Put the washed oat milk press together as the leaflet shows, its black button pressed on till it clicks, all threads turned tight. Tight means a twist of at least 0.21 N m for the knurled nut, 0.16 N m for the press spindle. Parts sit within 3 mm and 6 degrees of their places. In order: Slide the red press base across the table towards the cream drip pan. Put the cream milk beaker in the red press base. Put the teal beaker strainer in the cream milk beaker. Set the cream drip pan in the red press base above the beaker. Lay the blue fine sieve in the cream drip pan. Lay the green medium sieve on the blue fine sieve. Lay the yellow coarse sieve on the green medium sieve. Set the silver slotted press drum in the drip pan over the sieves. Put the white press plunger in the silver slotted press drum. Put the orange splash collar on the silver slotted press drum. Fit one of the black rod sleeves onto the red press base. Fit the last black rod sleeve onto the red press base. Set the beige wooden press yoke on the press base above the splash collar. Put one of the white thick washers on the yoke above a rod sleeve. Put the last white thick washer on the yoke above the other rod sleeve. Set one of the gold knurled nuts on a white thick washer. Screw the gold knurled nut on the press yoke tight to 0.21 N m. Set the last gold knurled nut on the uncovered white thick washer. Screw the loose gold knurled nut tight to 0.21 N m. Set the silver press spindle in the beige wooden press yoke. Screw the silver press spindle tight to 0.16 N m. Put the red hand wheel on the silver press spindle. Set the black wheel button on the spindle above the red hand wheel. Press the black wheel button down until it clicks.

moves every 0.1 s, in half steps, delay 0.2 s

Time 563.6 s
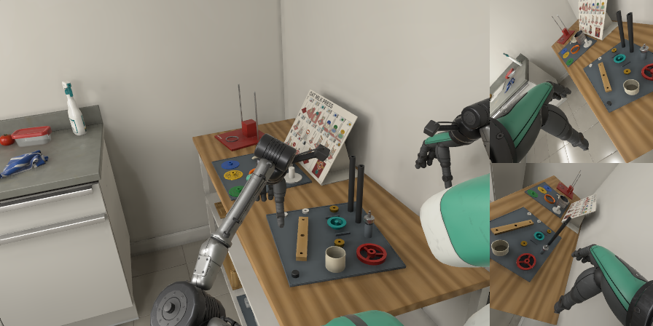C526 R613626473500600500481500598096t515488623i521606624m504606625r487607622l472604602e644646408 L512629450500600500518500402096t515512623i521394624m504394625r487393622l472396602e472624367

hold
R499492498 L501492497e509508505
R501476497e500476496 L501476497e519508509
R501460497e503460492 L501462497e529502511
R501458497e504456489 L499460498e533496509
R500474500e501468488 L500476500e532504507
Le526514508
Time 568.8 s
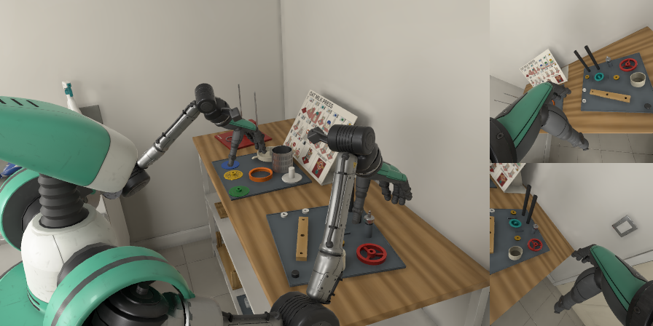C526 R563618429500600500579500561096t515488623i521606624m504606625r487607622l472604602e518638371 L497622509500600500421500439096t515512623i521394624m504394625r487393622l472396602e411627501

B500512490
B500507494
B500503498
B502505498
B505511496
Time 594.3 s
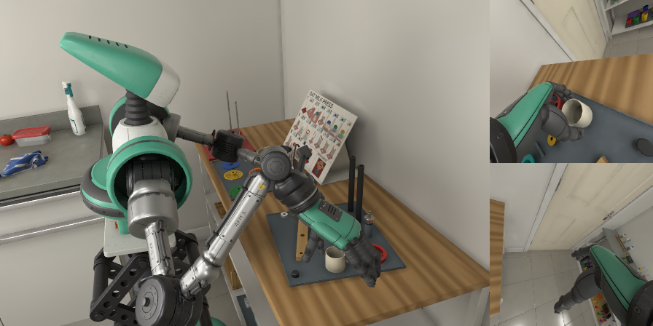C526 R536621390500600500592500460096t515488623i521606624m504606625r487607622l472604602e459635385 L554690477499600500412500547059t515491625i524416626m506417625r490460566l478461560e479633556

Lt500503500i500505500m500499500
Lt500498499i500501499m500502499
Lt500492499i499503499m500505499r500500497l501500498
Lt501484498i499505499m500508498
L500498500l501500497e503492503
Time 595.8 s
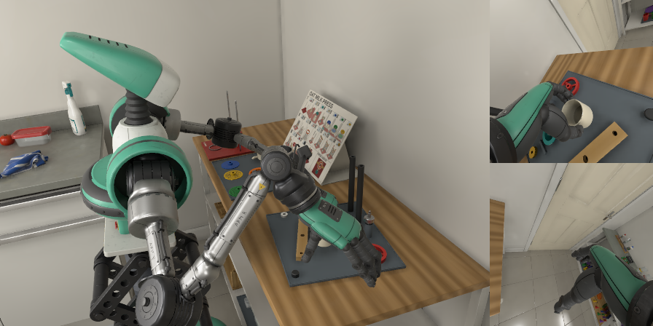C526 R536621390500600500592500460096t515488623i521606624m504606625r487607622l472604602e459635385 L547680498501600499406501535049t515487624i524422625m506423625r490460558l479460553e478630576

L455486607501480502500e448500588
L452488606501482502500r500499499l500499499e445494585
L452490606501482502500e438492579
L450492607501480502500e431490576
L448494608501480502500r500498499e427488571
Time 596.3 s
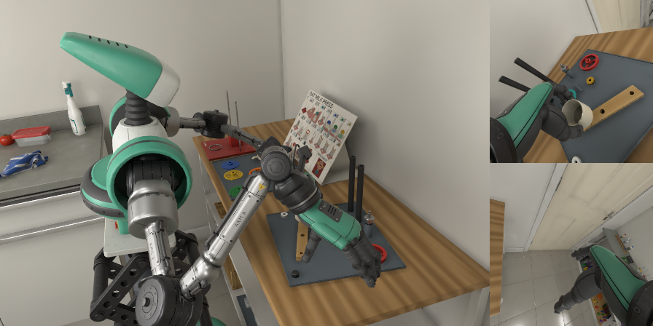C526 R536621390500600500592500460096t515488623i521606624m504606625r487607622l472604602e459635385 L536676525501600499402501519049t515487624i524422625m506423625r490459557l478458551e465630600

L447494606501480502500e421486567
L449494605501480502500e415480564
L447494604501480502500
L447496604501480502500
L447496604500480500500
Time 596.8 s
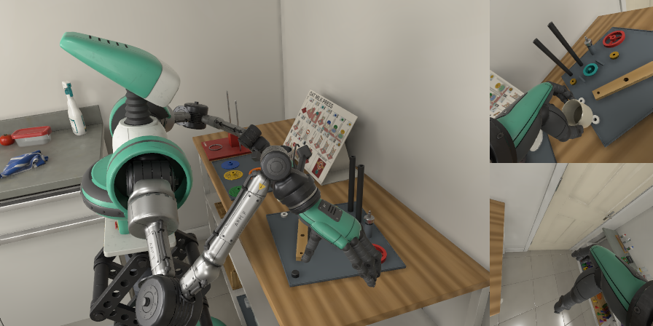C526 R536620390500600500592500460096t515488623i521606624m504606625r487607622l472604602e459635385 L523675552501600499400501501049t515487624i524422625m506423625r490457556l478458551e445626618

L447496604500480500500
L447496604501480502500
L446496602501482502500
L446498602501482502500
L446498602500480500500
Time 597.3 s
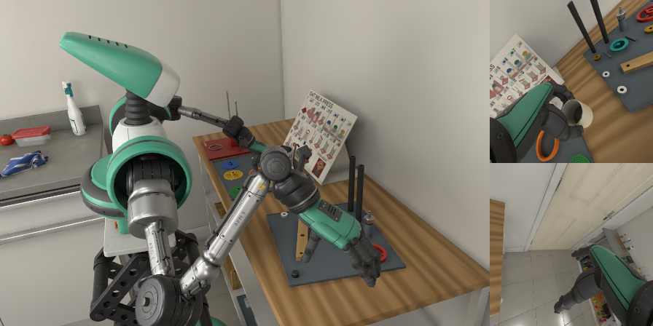C526 R536621390500600500592500460096t515488623i521606624m504606625r487607622l472604602e459635385 L509674579501600499401500483049t515487624i524422625m506423625r490457556l478458551e420619628

L447498604500480500500
L446498602501480502500
L446498602503480501500
L446498602502480499500e431462479
L446500602500480500500
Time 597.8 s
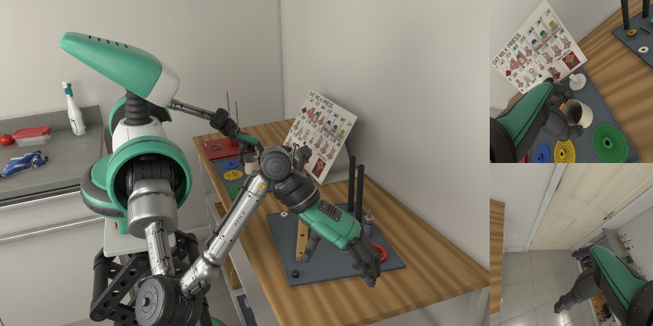C526 R536621390500600500592500460096t515488623i521606624m504606625r487607622l472604602e459635385 L495673605500600499406500466049t515487624i524422625m506423625r490457556l478458551e396607629

L447500604500480500500
L447502604501482502500
L448500603500482500500
L448500603500480500500
L448502603500480500500e473488484
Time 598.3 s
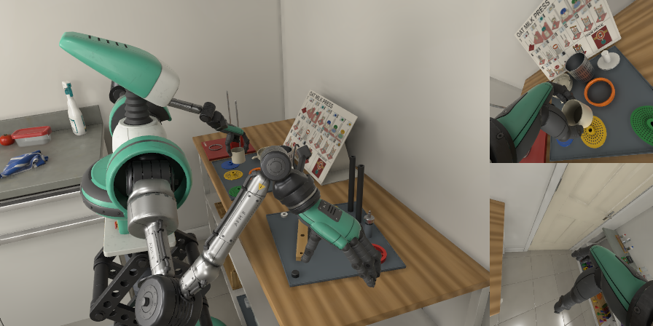C526 R536621390500600500592500460096t515488623i521606624m504606625r487607622l472604602e459635385 L481674632500600500413500451049t515487624i524422625m506423625r490457556l478458551e380598623

L448502603500480500500
L448502603500480500500
L450504602501480502500
L451506604503480501500
L454508605502480499500
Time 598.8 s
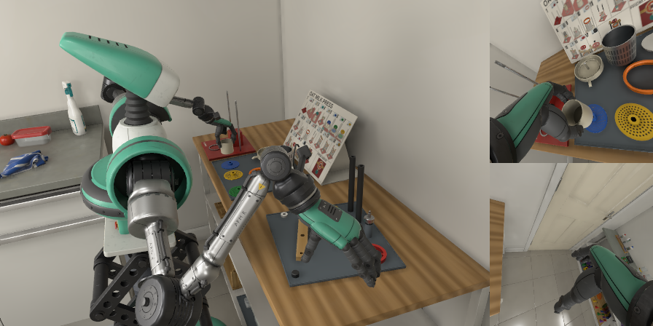C526 R536621390500600500592500460096t515488623i521606624m504606625r487607622l472604602e459635385 L468675658500600499423500436049t515487624i524422625m506423625r490457556l478458551e374594619

L456510606500480500500
L461512606500480500500
L466516604502482499500t502485498i498508499
L468520598502482499500
L475522584500484500500
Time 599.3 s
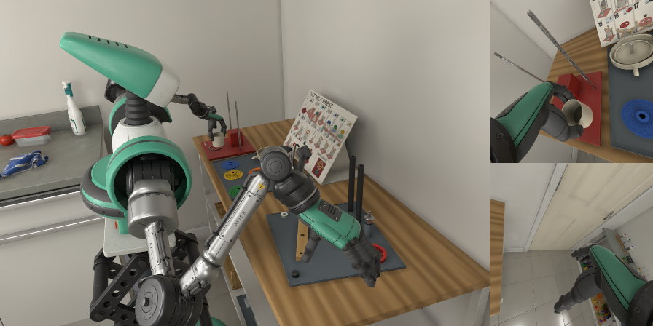C526 R536621390500600500592500460096t515488623i521606624m504606625r487607622l472604602e459635385 L457677686500600500436500424049t515487624i524422625m506423625r490457556l478458551e377595621

L484522567500488500500
L491524544503492501500
L497522526
L499512512
hold
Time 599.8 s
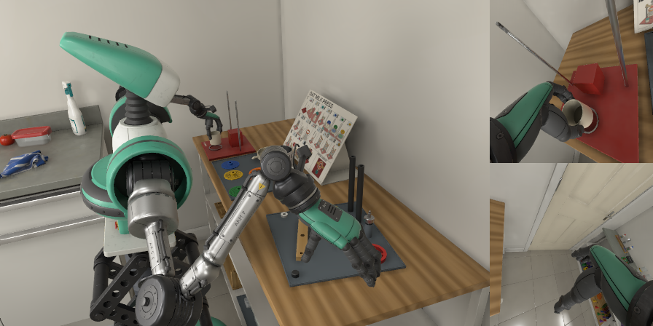C526 R536621390500600500592500460096t515488623i521606624m504606625r487607622l472604602e459635385 L452683703500600500444500417049t517487624i523422625m506424625r490457556l478458551e385601625

Lt499485498
hold
hold
L499502498
L500504496498500501500
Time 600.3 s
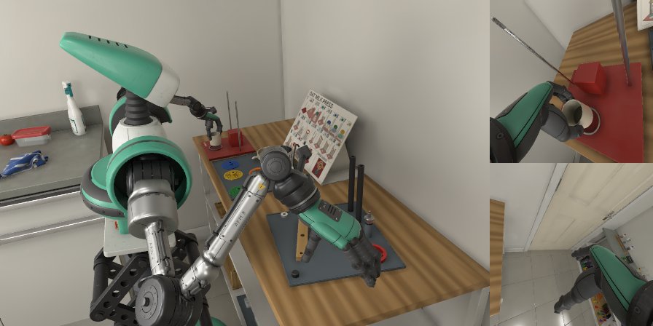C526 R536621390500600500592500460096t515488623i521606624m504606625r487607622l472604602e459635385 L452684704500600501444501417049t516488624i523423625m506424625r490457556l478458551e387602626

L498506492496500502500
L498506492496500502500
L497508495
L498508496499500503500
L499508498
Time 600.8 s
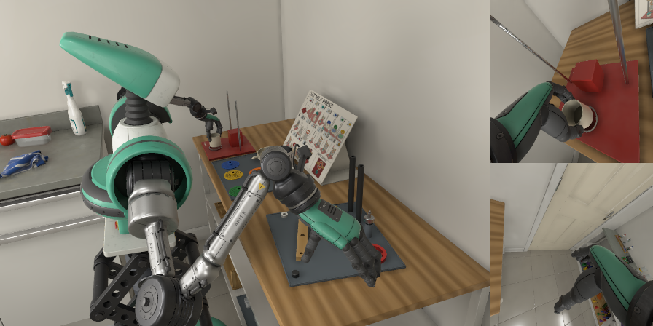C526 R536621390500600500592500460096t515488623i521606624m504606625r487607622l472604602e459635385 L452686703499600499444498417049t515488624i523423625m506424625r490457556l478458551e387602626

L499508498
L499508498
L500508500
L500508500
L500508500
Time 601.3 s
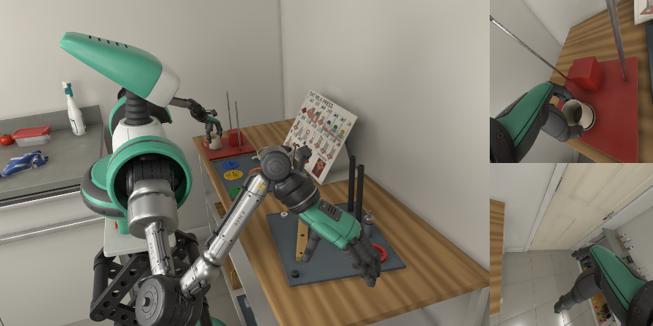C526 R536621390500600500592500460096t515488623i521606624m504606625r487607622l472604602e459635385 L452688702498600498444498417049t515488624i523423625m506424625r490457556l478458551e387603626

L500508500
hold
hold
hold
Li500506499
Lt500486498m500507498
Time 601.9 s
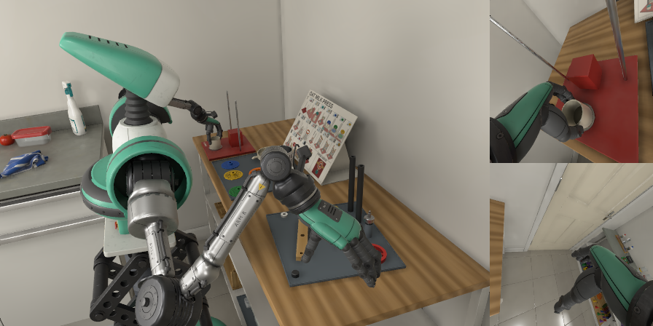C526 R536621390500600500592500460096t515488623i521606624m504606625r487607622l472604602e459635385 L452690703498600499444498417050t515488624i523423625m506424625r490457556l478458551e388603627

Lt500494500i500503500m500503499
Lt500501500i499500500m500499500
Lt500501500i499499500
Lt500501500i500498500m500498500
Lt500502500i500497500m500498500
Lt500504500i500496500m500496500
Lt500507500i500491500m500490500r500502504l500502504
Lt500504500l500501503
Lr500502507l501502506
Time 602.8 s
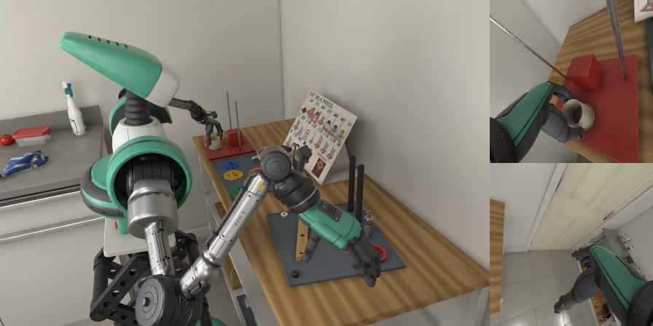C526 R536621390500600500592500460096t515488623i521606624m504606625r487607622l472604602e459635385 L452690703498600498444498417058t515492624i523418625m506420625r490457556l478458551e388603627

Lr500500504l500501503
Lr500500503l500500503
Lr500500502l500500502
L500490500
L500480500r500500502
L499470498r500500502l501500501
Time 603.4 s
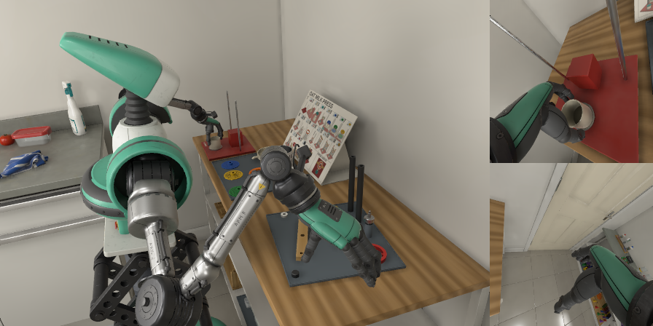C526 R536621390500600500592500460096t515488623i521606624m504606625r487607622l472604602e459635385 L452690703498600498444498417069t515495624i523412625m506412625r490459563l478460557e388603627

L499468498
L500474500r500501501l500500501
Ll500501501
hold
L500500500
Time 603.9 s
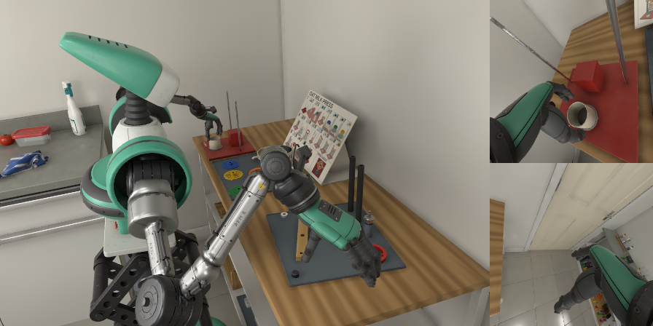C526 R536621390500600500592500460096t515488623i521606624m504606625r487607622l472604602e459635385 L451684702498600499444498417069t515495624i523412625m506412625r490459566l479460559e386601626

hold
Li500498500m500502500
Lt500505501i498493501m499516494
Lt500511500i495488500m499534479
Lt500515499i493486499m500538462
Lt500512498i494490498m501527461
Lm501512474
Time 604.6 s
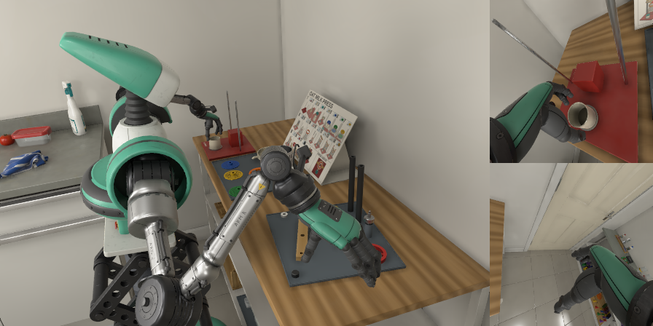C526 R536621390500600500592500460096t515488623i521606624m504606625r487607622l472604602e459635385 L452683702498600498444498417069t515500625i521404626m505429618r490460566l479461559e386601626

hold
Lm500502493
Lt500495501i499501500
L498484490t500489501i499506501m500500496
L497466475t500485501i500511501e470488487
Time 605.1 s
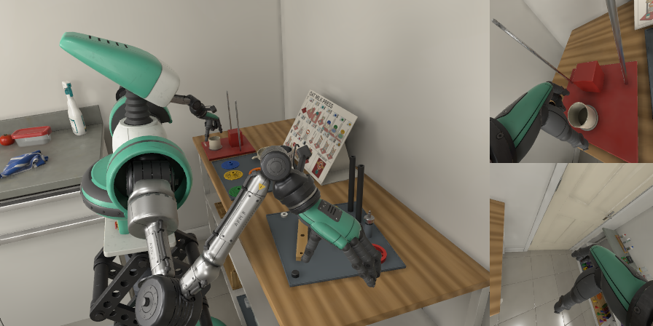C526 R536621390500600500592500460096t515488623i521606624m504606625r487607622l472604602e459635385 L452683702498600498444498417072t515512623i516395624m506456578r490460566l479461559e386601626

L501458445500502500500t500487497i500511500
L510464412500504500500t500489491
L523476392500506500500t501487483i500508491
L537488390500506500500i501511483
L549496391t501490490i501511483
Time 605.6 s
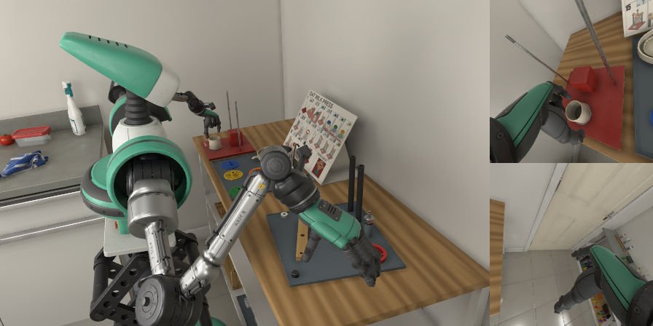C526 R536620390500600500592500460096t515488623i521606624m504606625r487607622l472604602e459635385 L452676692498600499443498418046t515494622i515409625m506456574r490460566l479461559e378597622

L555500395498504501500t500489496i501510489
L559500398497506499500t501490499i501510497
L562500401499506498500t501489500i501511500
L565502402500506500500t501493500i501512501e523522516
L567502403i501505500e534530522
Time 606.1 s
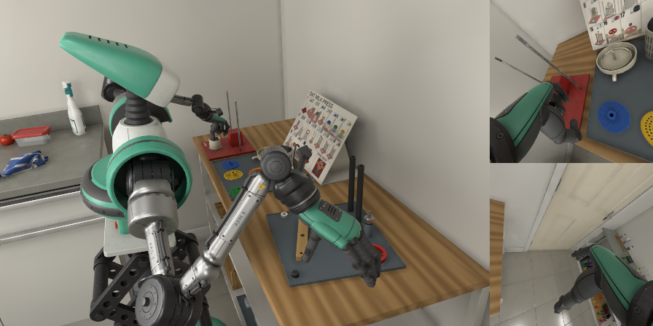C526 R536621390500600500592500460096t515488623i521606624m504606625r487607622l472604602e459635385 L464675664499600499440498420021t517477606i516426607m506456574r490460566l479461559e375593620

L568502405500504500500i501505500e542530525
L571502406499506498500t499505500i500502499e551532525
L571504406i500501500
L572506407498504501500t500499500i500501500
L573502409500506500500i500501500
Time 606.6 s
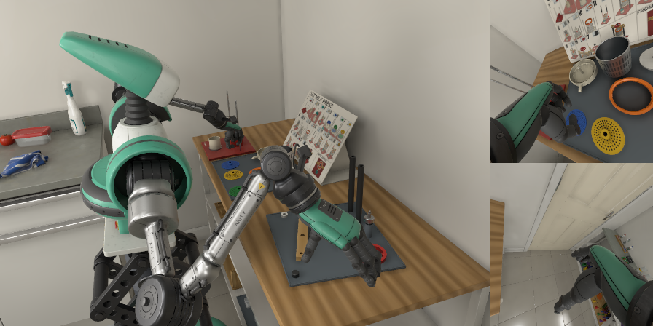C526 R536620390500600500592500460096t515488623i521606624m504606625r487607622l472604602e459635385 L481675639499600500436499423009t517470607i518437608m506456574r490460566l479461559e384600625

L572504407500506500500t501495500
L572504407500506500500t500499499i500502499
L572506407t501497498i501505498m500500498r500500499l500500499e600546502
L573506409500504500500t500499500i500501500m500500501r499500500l501500500
L574504408499506498500t500499500i500502500m501500500
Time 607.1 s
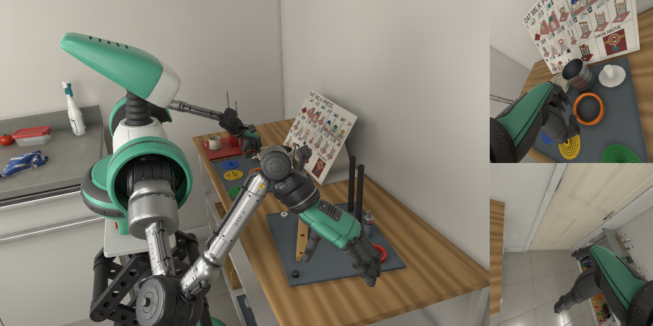C526 R536620390500600500592500460096t515488623i521606624m504606625r487607622l472604602e459635385 L500676616499600499433499426007t517469607i518438608m506456574r490460566l479461559e405612630

L574506407i500498501m500500501r500500501l500500501
L572506407500504500500
L573506409500506500500i500498500e602530459
L572506407e599524452
L572506407501504497500e595524443
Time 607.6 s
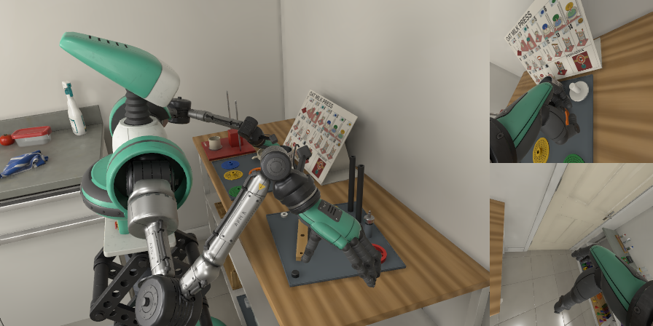C526 R536621390500600500592500460096t515488623i521606624m504606625r487607622l472604602e459635385 L519677592499600499430499429005t518468606i518439608m506457574r490460566l479461560e432624625

L569508406499506498500e590522437
L570508408500506500500e583516431
L570508408500506500500e579512424
L569508406e573510420
L567512405499504498500e568508414
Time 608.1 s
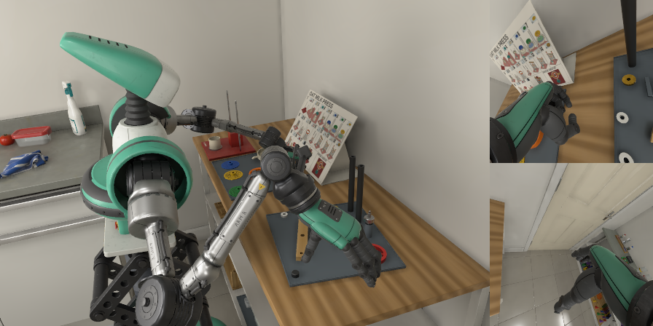C526 R536621390500600500592500460096t515488623i521606624m504606625r487607622l472604602e459635385 L537679568499600500427499432006t518468606i518438608m506457574r490460566l478461560e456629610

L566512404499506498500e561504408
L566512404e554500402
L562518405501504497500e548500399
L557520410501506497500e538498397
L546522428e525498411
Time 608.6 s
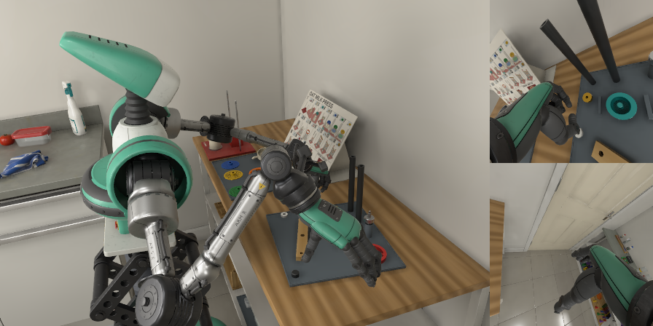C526 R536620390500600500592500460096t515488623i521606624m504606625r487607622l472604602e459635385 L555682544499600500424499435006t518468606i518438608m506457574r490460566l478461560e473630587

L530522451e515494436
L515518475e508496465
L507506492
hold
hold
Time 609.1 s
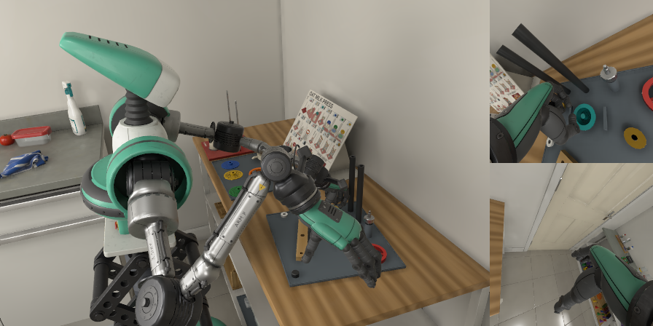C526 R536621390500600500592500460096t515488623i521606624m504606625r487607622l472604602e459635385 L565687527500600501422500437006t518468606i518438608m506457574r490460566l478461560e480629567

hold
L497518499
L497536497
L494546496498500501500
L497542499
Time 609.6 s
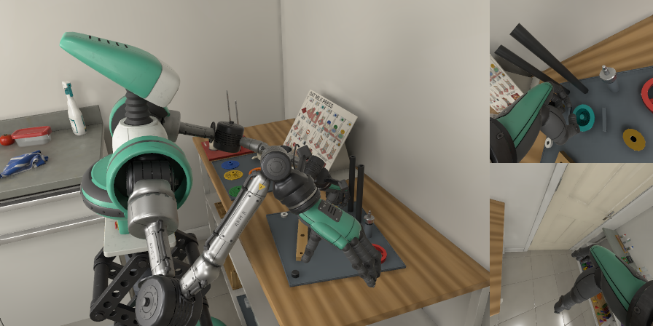C526 R536621390500600500592500460096t515488623i521606624m504606625r487607622l472604602e459635385 L565688527500600500422500437006t518468606i518438608m506457574r490460566l478461560e480630566

L497534499
L499520498
L499508498
hold
hold
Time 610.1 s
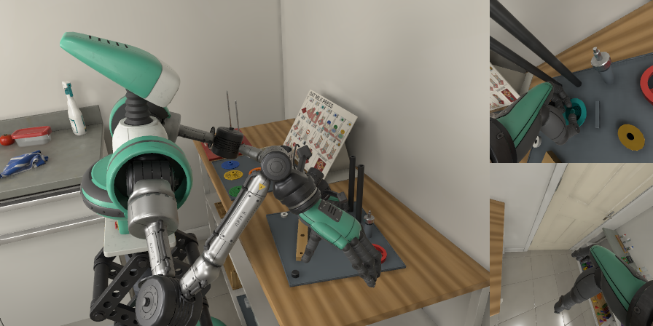C526 R536621390500600500592500460096t515488623i521606624m504606625r487607622l472604602e459635385 L565698526500600499422500437006t518468606i518438608m506457574r490460566l478461560e478634564

L499500503t500498500i500502500
Lt500495500i500505500
hold
Li500505500
Lt500502500i500501500
Lt500501499i500502499r500500499l501500499
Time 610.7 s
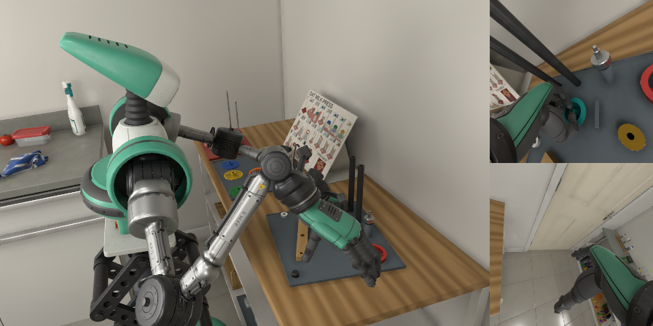C526 R536621390500600500592500460096t515488623i521606624m504606625r487607622l472604602e459635385 L564698527500600499422500437000t518464606i518441608m506457574r490460566l478461560e478634564

Lt501498498i501504497m500500497r500500497l501500497
Li501505498
Lt501496498m500500497r500500497l501500497
Lm500500497r500500497l501500497
Lt500495498m500500497r500500497
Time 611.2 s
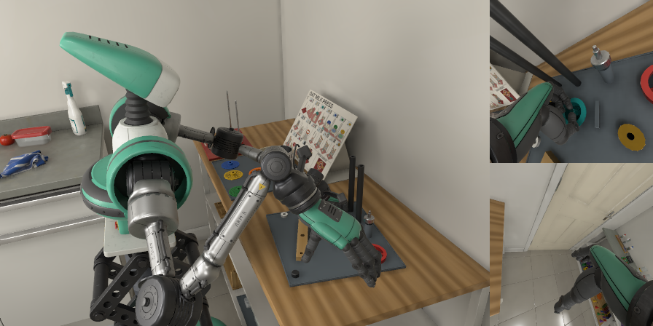C526 R536621390500600500592500460096t515488623i521606624m504606625r487607622l472604602e459635385 L564698527500600499422500437001t518465606i519443607m506457572r490460564l479461558e478634564

Lm500500497r500500497l500500498
Lm500500497r500500497l500500498
L500496500
L499492503m500500497r500499497l500499498
L490482516
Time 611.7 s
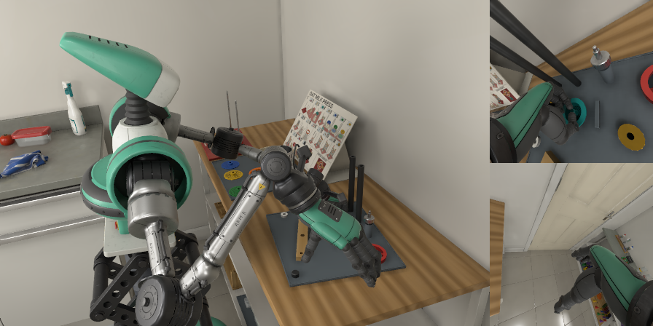C526 R536621390500600500592500460096t515488623i521606624m504606625r487607622l472604602e459635385 L564698527500600499422500437000t518465606i519443608m506457567r491460560l479461554e478634564

L478474532
L460470560m500499498r499499499l500499499e483492592
L445470581e470492611
L435474594e457492617
L435476594m500499499r500498499l500499499e448492608
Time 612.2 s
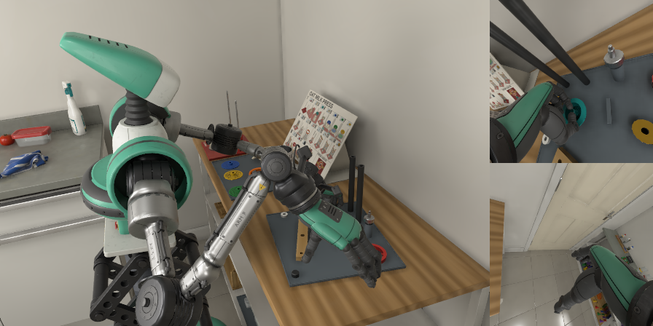C526 R536621390500600500592500460096t515488623i521606624m504606625r487607622l472604602e459635385 L560694533500600499422500437000t517465606i519443608m506456564r490459557l479460552e477633575

L435478594e442490599
L434480592e437488593
L434482592e430484587
L435482594e425482581
L436480596502502499500e418478575
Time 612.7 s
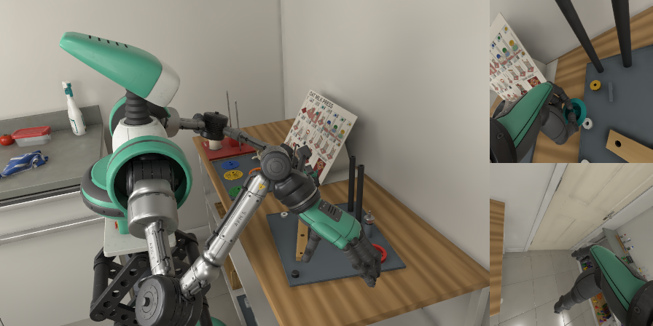C526 R536621390500600500592500460096t515488623i521606624m504606625r487607622l472604602e459635385 L543688556500600499422500437001t517465606i519443608m506455562r490457556l478458551e463631602

L433482595e413476569
L433482595501500502500e409472560
L434484592e407468552
L434484592
L435484594
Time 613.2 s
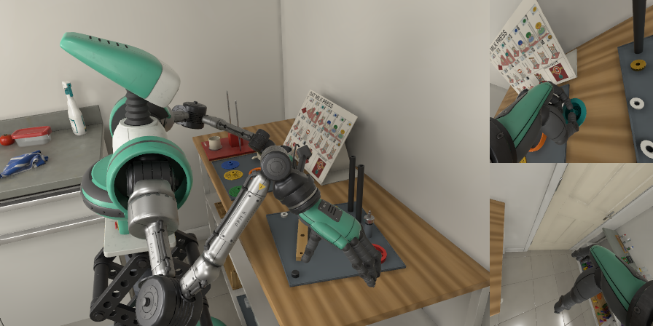C526 R536621390500600500592500460096t515488623i521606624m504606625r487607622l472604602e459635385 L527683580501600500422500438001t517465606i519443608m506455562r490457556l478458551e441625621

L435484594
L435484594
L434486592
L434486592
L433486593
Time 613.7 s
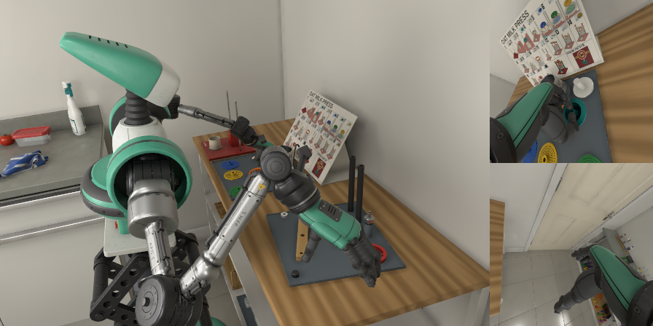C526 R536621390500600500592500460096t515488623i521606624m504606625r487607622l472604602e459635385 L510679604500600499422500437001t517465606i519443608m506455562r490457556l478458551e415616629

L433488595
L435488594
L435490594502500499500
L435490594e432470476
L435492594e438476476
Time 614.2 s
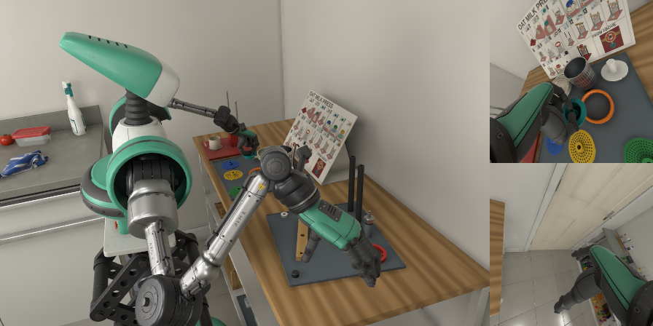C526 R536621390500600500592500460096t515488623i521606624m504606625r487607622l472604602e459635385 L493676628500600499422499437001t517465606i519443608m506455562r490457556l478458551e392605628

L435492594
L435494594
L435498594
L436496596
L439498597
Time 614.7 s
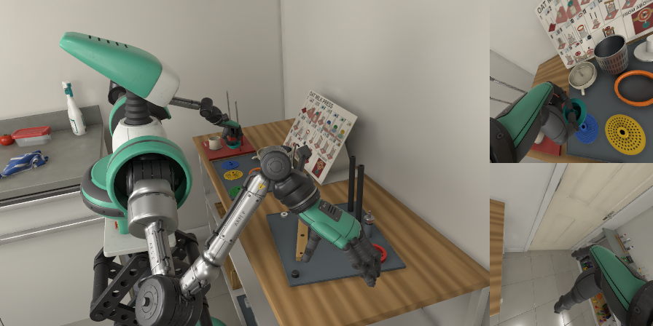C526 R536621390500600500592500460096t515488623i521606624m504606625r487607622l472604602e459635385 L476674652500600500422500437001t517465606i519443608m506455562r490457556l478458551e378598622

L441500596
L441504597e498510501
L444506598500502500500
L454508596
L461512593
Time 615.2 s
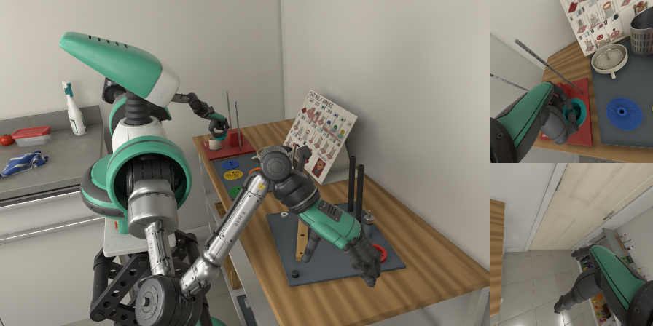C526 R536621390500600500592500460096t515488623i521606624m504606625r487607622l472604602e459635385 L460675677500600500422500437001t517465606i519443608m506455562r490457556l478458551e375596620

L476514582
L486518566
L495520542
L497520523
L500512509
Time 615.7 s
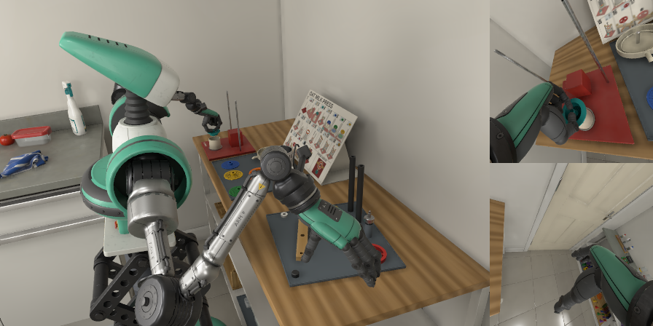C526 R536621390500600500592500460096t515488623i521606624m504606625r487607622l472604602e459635385 L452678700500600500422500438001t517465606i519443608m506455562r490457556l478458551e382602624

hold
L500500500
hold
hold
hold
L497504499
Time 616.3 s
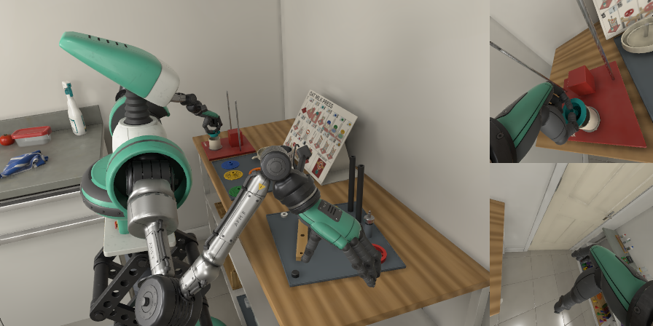C526 R536621390500600500592500460096t515488623i521606624m504606625r487607622l472604602e459635385 L452681703500600500422500438001t517465606i519443608m506455562r490457556l478458551e385604625

L496508500499500498500
L496512500498500496500
L498510501
L500510500
L500512500498500501500
L500512500
